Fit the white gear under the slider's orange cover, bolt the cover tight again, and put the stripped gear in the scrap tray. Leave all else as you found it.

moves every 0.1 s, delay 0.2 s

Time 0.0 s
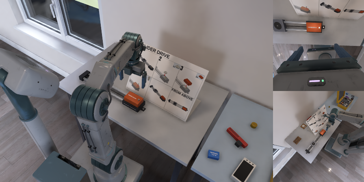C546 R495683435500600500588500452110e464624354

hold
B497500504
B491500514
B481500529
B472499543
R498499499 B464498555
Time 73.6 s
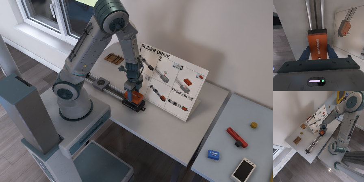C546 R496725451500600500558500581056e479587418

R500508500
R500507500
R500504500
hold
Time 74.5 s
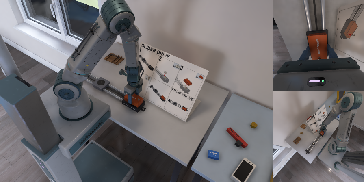C546 R496730451500600500559500581056e483590422

R500500500500500500513
hold
hold
hold
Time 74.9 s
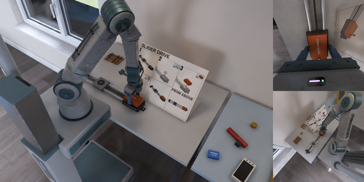C546 R496730451500600500559500581069e483590422

R500497500
R500489500
R501482499500497500490
R504480497500489500500
R508483494500480500480
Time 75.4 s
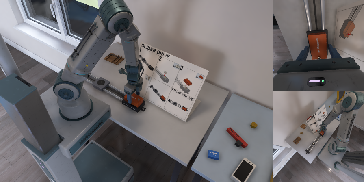C546 R496727451500600500558500581069e482589421

R511490492501474500500
R511496492501472500491
R510498492500473500500
R509498494500477500496
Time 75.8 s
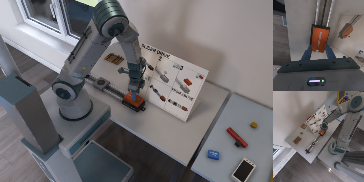C546 R500721448500600500531500595038e479586411

R507499495500483500500
R504499497500490500500
R502500499500496500500
hold
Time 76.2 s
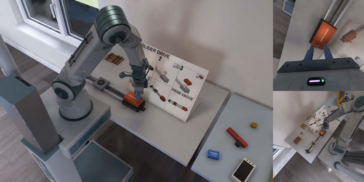C546 R503721446500600500500500600034e480588404

R500500500
hold
hold
R499506500500500500483
R499512500
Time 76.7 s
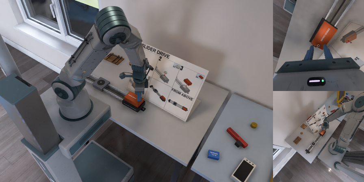C546 R503721446500600500499500600034e481589403

R500512500
R500508500
R500504500
hold
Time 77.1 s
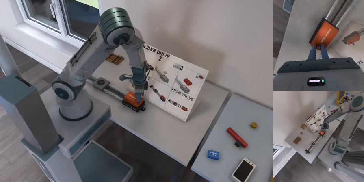C546 R503725446500600500499500600017e483591405

hold
R500500499500500500483
hold
R500500500
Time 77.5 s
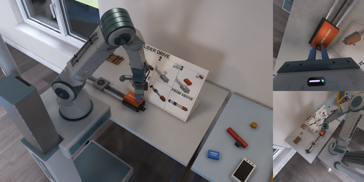C546 R503725446500600500499500600017e484591405

hold
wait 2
R500501500500524500500
R500501500500548500500
R500501500499559500500
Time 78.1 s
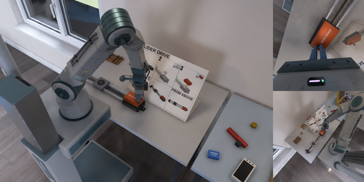C546 R503725446500600500499500600009e484591405

R500501500499560500500
R500501500499559500500
R500501500500559500500
R500501500500559500500
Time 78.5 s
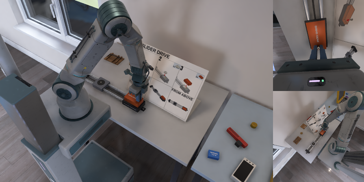C546 R503725446500600500570500572009e481588414

R500501500500559500500
R500501500500559500500
R500501500500559501500
R500501500500559501500e497499514
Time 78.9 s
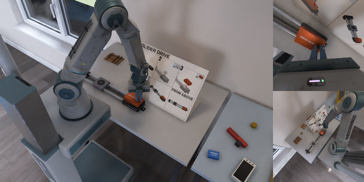C546 R503725446500600500600500492009e478586423

R500501500500559500500
R500501500500559500500
R501501500500559500500
R501501499500559500500
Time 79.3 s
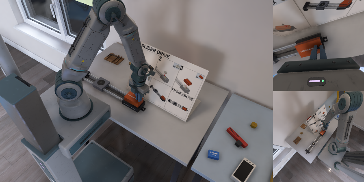C546 R503725446500600500558500418009e475585430

R501501499500559500500
R501501499500559500500
R501501499500559500500
R501501499499559500500
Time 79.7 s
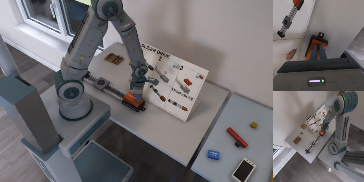C546 R503725446500600500474500404009e473585436

R501501499499558500500e495502515
R501501499500559500500
R501501499500559499500
R501500499499559499500
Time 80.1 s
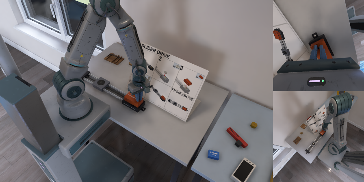C546 R503725446500600500409500458009e470586443

R501500499499559500500
R501500499500559500500
R501500499500555499500
R501500499499534499500
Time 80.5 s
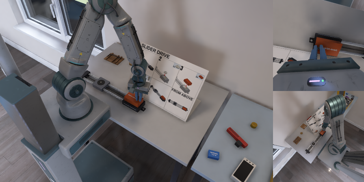C546 R503725446500600500406500533009e467587451

R501500499499512500500
R501500499500502500500
hold
hold
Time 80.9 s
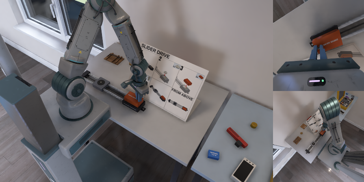C546 R503725446500600500444500583009e465589456

R500500500500500500500
hold
hold
hold
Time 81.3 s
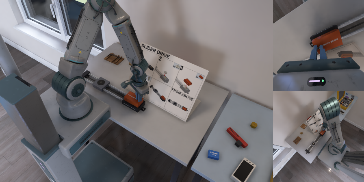C546 R503725446500600500445500584009e465588456

R500500500500500500510
R500500500500500500508
R500500500500498500500
R500500499500479500500
R500500499500455500500
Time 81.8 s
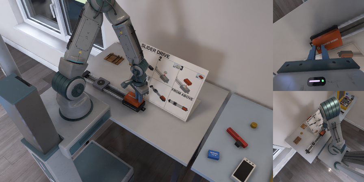C546 R503725446500600500445500584017e465588456

R501500499500442500500
R500500500500440500500
R500500500500440500500
R500500500500440500500
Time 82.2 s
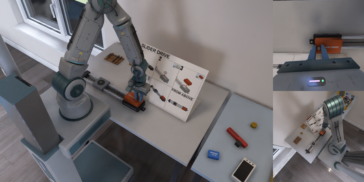C546 R503726446500600500410500543017e467587451

R500500500500440500500
R500500500500440500500
R500500500500440500500
R500500500500440501500
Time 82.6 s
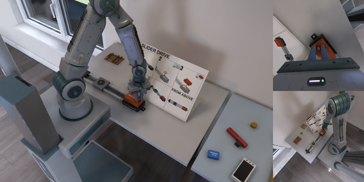C546 R503726446500600500410500456017e470586444

R500500500500440501500
R500500500500440500500
R499500500500440500500
R499500500500440500500
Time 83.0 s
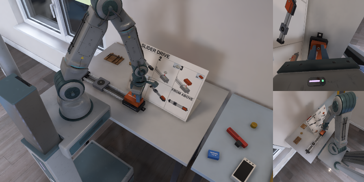C546 R503726446500600500479500402017e473585437

R500500500500441500500
R500500500500441500500e508501479
R500500500500440500500
R500500500500440500500
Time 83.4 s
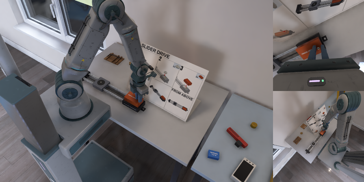C546 R503726446500600500563500422017e475585430

R500500500500440500500
R500500500500440500500
R500500500500440500500
R500500500500440500500
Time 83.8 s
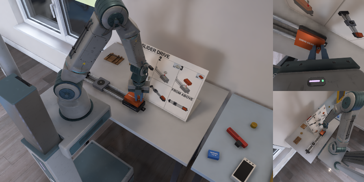C546 R503726446500600500600500501017e479586422

R500500500500440500500
R500500500500441500500
R500499500500441500500
R500500500500441500484
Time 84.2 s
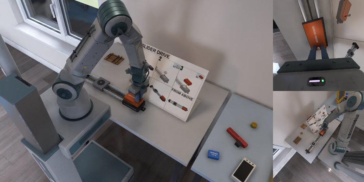C546 R503726446500600500570500571017e482588413

R500500500500460500500
R500500500501484500500
hold
R500500500500502500500
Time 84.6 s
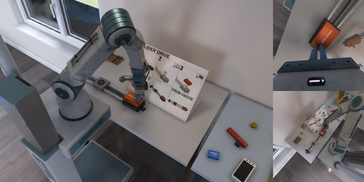C546 R503725446500600499489501599009e485591405

R500501500500520500500
R500501500500544500500
R500501500500558501500
R500501500500560501500
